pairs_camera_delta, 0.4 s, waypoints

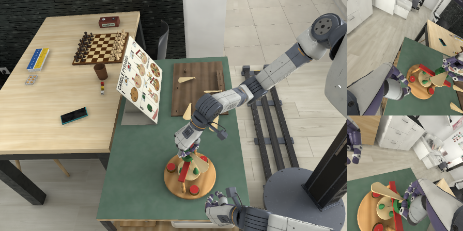R 59 142 1019, 11 57 81, -85 47 -22, 0, tips 18 36 106, 20 54 107, 6 44 64, -10 42 57, -22 41 52. L 141 277 917, 5 -27 96, 83 -53 -19, 0, tips 15 -37 124, 16 -57 126, 6 -44 74, -10 -40 66, -22 -39 59. Base. Camera 1084, -9 -64 -77

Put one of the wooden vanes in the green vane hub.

R: position x=+0 y=+1 z=+1 thumb thumb_x=+1 thumb_y=+3 thumb_z=-1 index index_x=+0 index_y=-3 index_z=-2 middle middle_x=+0 middle_y=+0 middle_z=+0 ring ring_x=-1 ring_y=+0 ring_z=+0 little little_x=+0 little_y=+0 little_z=+0 | L: thumb thumb_x=+0 thumb_y=+0 thumb_z=+0 index index_x=+0 index_y=+0 index_z=+0 middle middle_x=+0 middle_y=+0 middle_z=+0 ring ring_x=+0 ring_y=+0 ring_z=-1 little little_x=+0 little_y=+0 little_z=+0
